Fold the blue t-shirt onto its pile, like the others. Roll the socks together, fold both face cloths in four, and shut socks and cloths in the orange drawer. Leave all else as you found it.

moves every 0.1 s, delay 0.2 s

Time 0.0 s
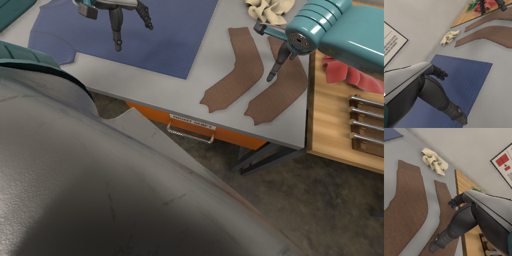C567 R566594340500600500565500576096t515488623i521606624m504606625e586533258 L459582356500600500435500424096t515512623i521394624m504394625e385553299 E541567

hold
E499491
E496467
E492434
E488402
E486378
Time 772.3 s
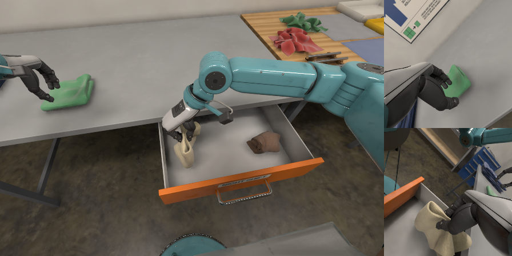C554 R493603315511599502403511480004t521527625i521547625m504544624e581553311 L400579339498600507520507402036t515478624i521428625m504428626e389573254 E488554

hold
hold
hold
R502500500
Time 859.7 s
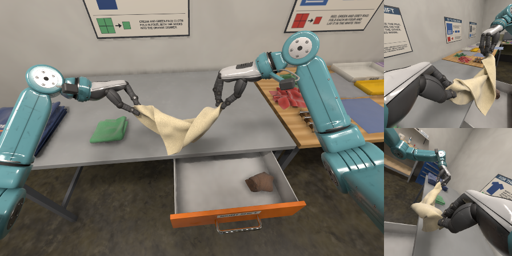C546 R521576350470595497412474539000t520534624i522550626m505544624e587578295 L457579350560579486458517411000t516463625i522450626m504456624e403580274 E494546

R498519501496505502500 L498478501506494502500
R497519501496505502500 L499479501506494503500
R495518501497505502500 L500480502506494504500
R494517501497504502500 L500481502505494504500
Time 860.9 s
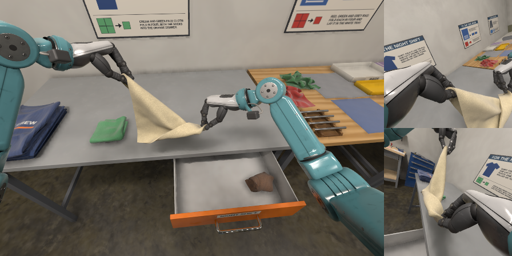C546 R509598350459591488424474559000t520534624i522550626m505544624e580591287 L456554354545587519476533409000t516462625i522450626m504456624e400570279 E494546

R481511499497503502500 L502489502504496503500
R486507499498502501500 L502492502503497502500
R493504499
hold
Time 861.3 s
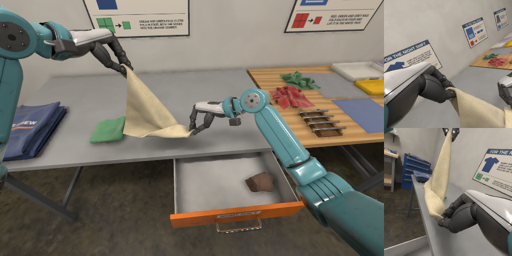C546 R500603349456589486428474564000t520534624i522550626m505544624e575593286 L456549355539588528480537409000t516462625i522450626m504456624e401568281 E494546

hold
hold
hold
hold
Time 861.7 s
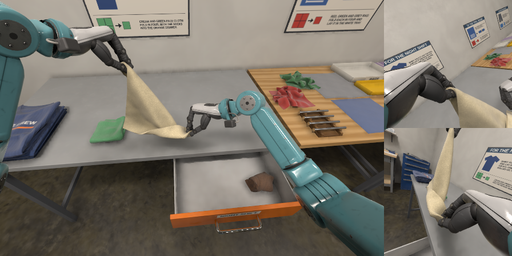C546 R499603349456588486428475565000t520534624i522550626m505544624e575594286 L457548355538588529481538410000t516462625i522450626m504456624e401568281 E494546

hold
hold
hold
hold
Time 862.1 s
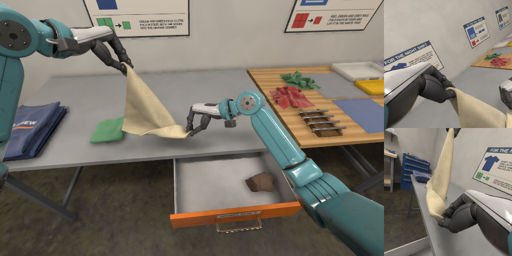C546 R499603349456588486428474565000t520534624i522550626m505544624e575594286 L457548355538588529481538410000t516462625i522450626m504456624e401568281 E494546

hold
hold
hold
R498501500t501539480i496473485m501491494
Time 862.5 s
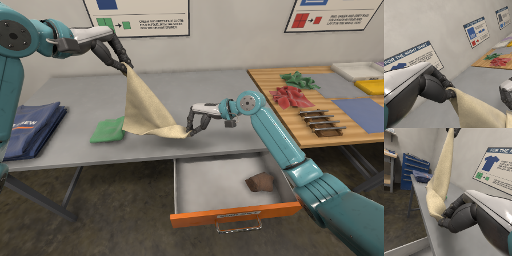C546 R499603349456588486428475565000t520534624i522550626m505544624e575594286 L457548355538588529481538410000t516462625i522450626m504456624e401568281 E494546

R497503500499501501500t499525489i498486493m500502498
R495504500t496500498i500509500m500517501
R494504500499501501500t496484500i501525500m500528503
R493504499499500501500t496479500i502525499m500523501
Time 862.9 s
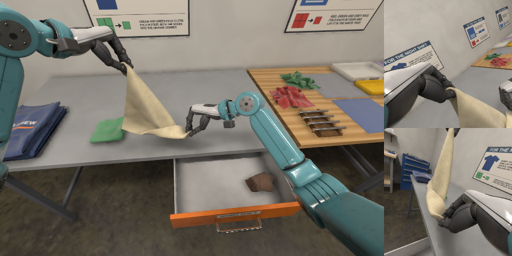C546 R498605349455588485429474566001t518535624i519553626m504550624e574594286 L457548355538588529481538410000t516462625i522450626m504456624e401568281 E494546

R493505499499500501500t498482501i501520499m500518500
R493505499499501501500t500493501i500507500m500508500
R494505500499501502500t500499500i500501500
R494504500499501502500
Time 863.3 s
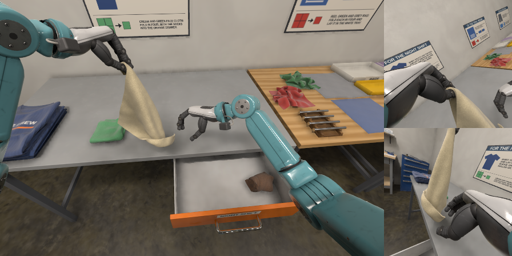C546 R495606349454587484430475566045t515516624i521577625m504575625e572595285 L457548355538588529481538410000t516462625i522450626m504456624e401568281 E494546

R493504499499501501500i500499500
R493504498498501501500
R494504498498502502500
R495504499
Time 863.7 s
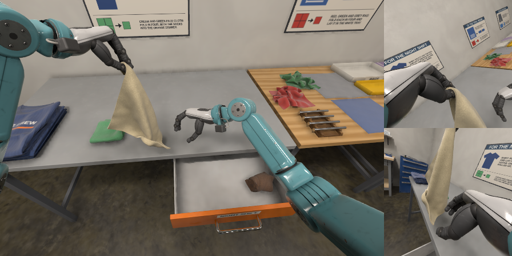C546 R492608349452586483431474568045t515517624i521577625m504577626e571596285 L457548355538588529481538410000t516462625i522450626m504456624e401568281 E494546

R497502499499502501500
R502499498498503502500
R506496496498504503500
R511494495497505504500
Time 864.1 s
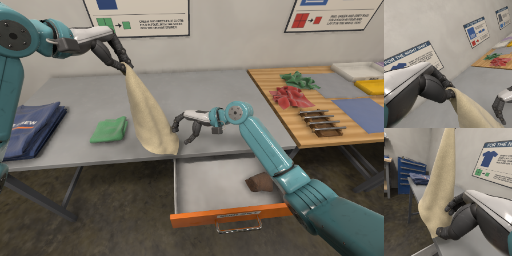C546 R491609348449584483434474570045t515517624i521577625m504577626e569597283 L457548355538588529481538410000t516462625i522450626m504456624e401568281 E494546

R514492495496507505500
R515492496496508505500
R515492497496508505500
R514493498496508505500
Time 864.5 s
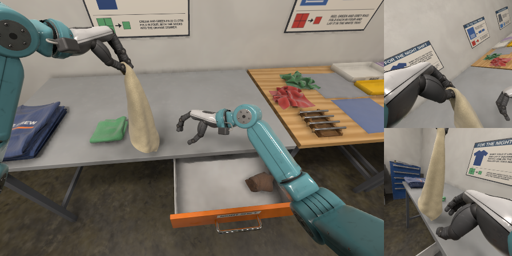C546 R496606346442580484443474578045t515517624i521577625m504577626e574600278 L457548355538588529480538410000t516462625i522450626m504456624e401568281 E494546

R514493500497509505500
R515494501498509505500
R515495500498509505500
R514495500498509505500
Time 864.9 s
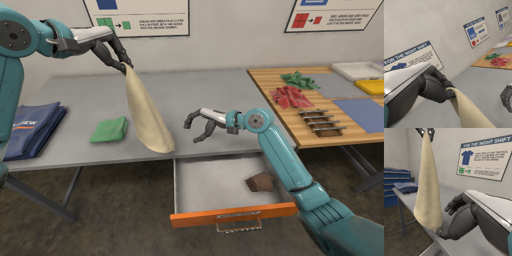C546 R502602346434574489456474586045t515517624i521577625m504577626e577602273 L457548355538588529480538410000t516462625i522450626m504456624e401568281 E494546

R513495501498508505500
R511496501498506504500
R508498500498505503500
R504499500
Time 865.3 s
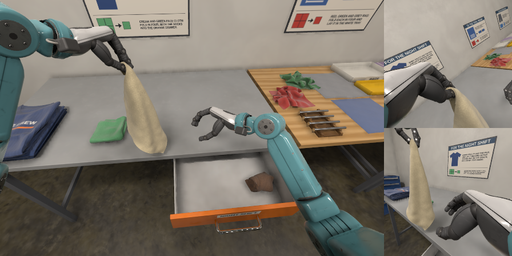C546 R507600346428569495468474591045t515517624i521577625m504577626e579604268 L457548355538588529480538410000t516462625i522450626m504456624e401568281 E494546

hold
hold
hold
hold
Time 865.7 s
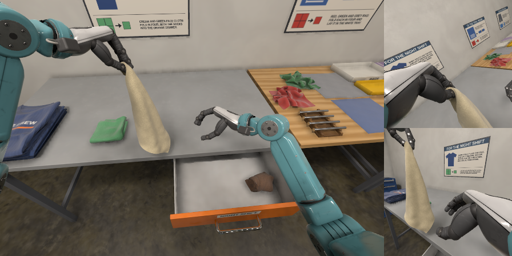C546 R508600346427568496471474592045t515517624i521577625m504577626e580605268 L457548355538588529481538410000t516462625i522450626m504456624e401568281 E494546

hold
hold
hold
hold
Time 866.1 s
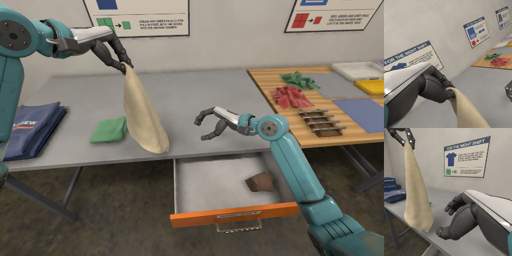C546 R508600346427568496470474592045t515517624i521577625m504577626e580605268 L457548355538588529481538410000t516462625i522450626m504456624e401568281 E494546

hold
hold
hold
hold
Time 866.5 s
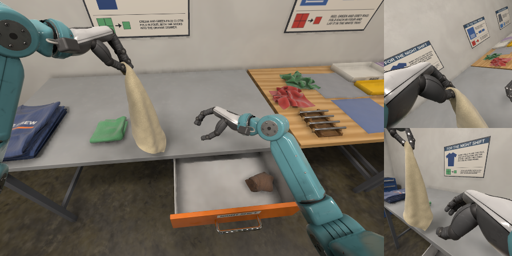C546 R508600346427568496470474592045t515517624i521577625m504577626e580605268 L457548355538588529481538410000t516462625i522450626m504456624e401568281 E494546

hold
hold
hold
hold
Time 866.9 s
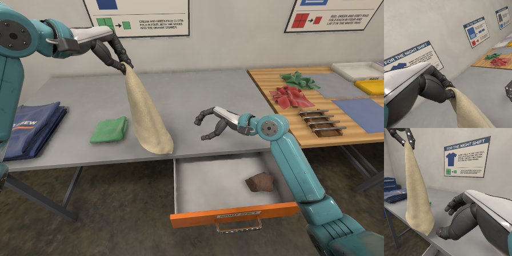C546 R508600346427568496470474592045t515517624i521577625m504577626e580605268 L457548355538588529481538410000t516462625i522450626m504456624e401568281 E494546

hold
hold
hold
hold
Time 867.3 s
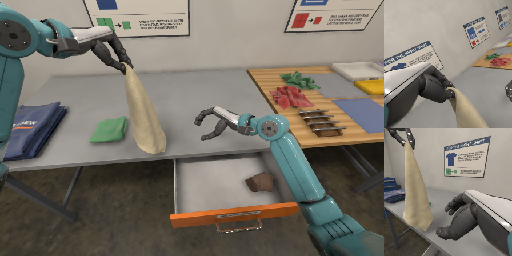C546 R508600346427568496470474592045t515517624i521577625m504577626e580605268 L457548355538588529481538410000t516462625i522450626m504456624e401568281 E494546

hold
hold
hold
hold
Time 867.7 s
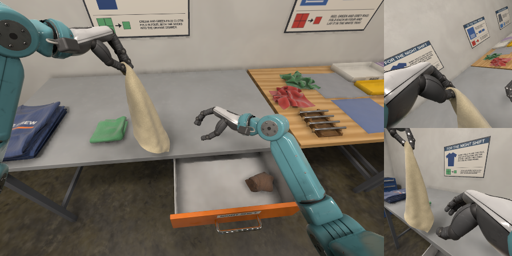C546 R508600346427568496470474592045t515517624i521577625m504577626e580605268 L457548355538588529481538410000t516462625i522450626m504456624e401568281 E494546

hold
hold
hold
hold
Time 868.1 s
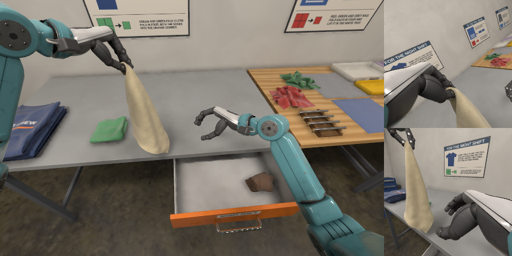C546 R508600346427568496470474592045t515517624i521577625m504577626e580605268 L457548355538588529481538410000t516462625i522450626m504456624e401568281 E494546

hold
hold
hold
hold
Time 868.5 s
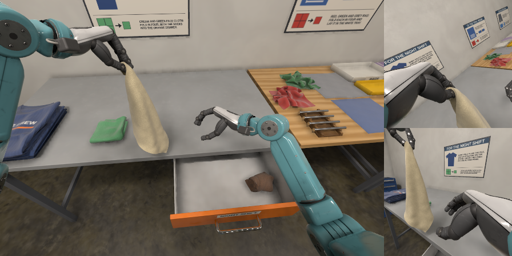C546 R508600346427568496470474592045t515517624i521577625m504577626e580605268 L457548355538588529481538410000t516462625i522450626m504456624e401568281 E494546

hold
hold
hold
hold
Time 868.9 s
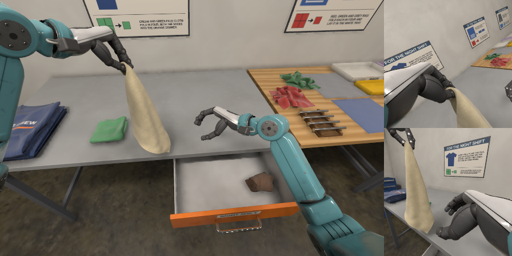C546 R508600346427568496470474592045t515517624i521577625m504577626e580605268 L457548355538588529481538410000t516462625i522450626m504456624e401568281 E494546

hold
hold
hold
hold
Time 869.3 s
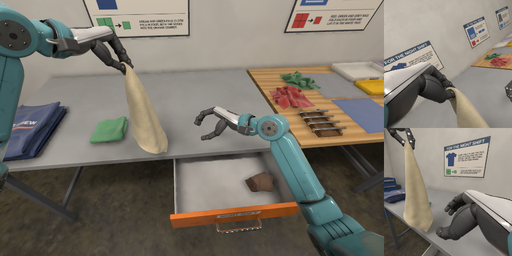C546 R508600346427568496470474592045t515517624i521577625m504577626e580605268 L457548355538588529481538410000t516462625i522450626m504456624e401568281 E494546

hold
hold
hold
hold
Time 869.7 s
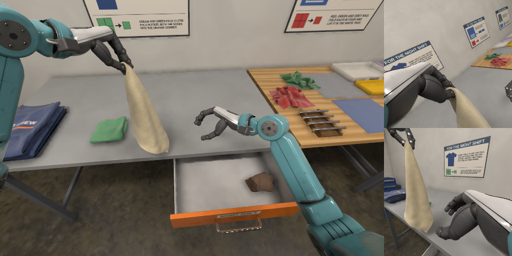C546 R508600346427568496470474592045t515517624i521577625m504577626e580605268 L457548355538588529481538410000t516462625i522450626m504456624e401568281 E494546

hold
hold
hold
hold
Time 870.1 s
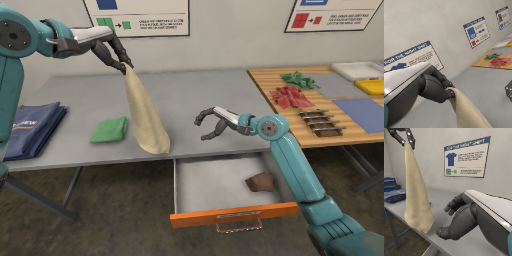C546 R508600346427568496470474592045t515517624i521577625m504577626e580605268 L457548355538588529481538410000t516462625i522450626m504456624e401568281 E494546

hold
hold
hold
hold
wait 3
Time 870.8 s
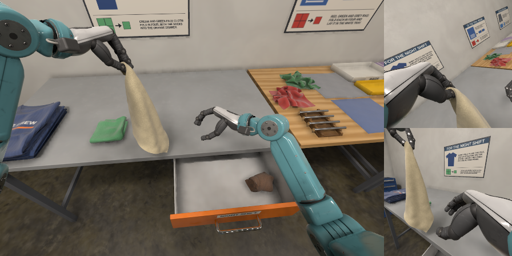C546 R508600346427568496470474592045t515517624i521577625m504577626e580605268 L457548355538588529481538410000t516462625i522450626m504456624e401568281 E494546

hold
hold
hold
L501500500501497501500
R500500499500501501500e495502496 L501499501502495502500
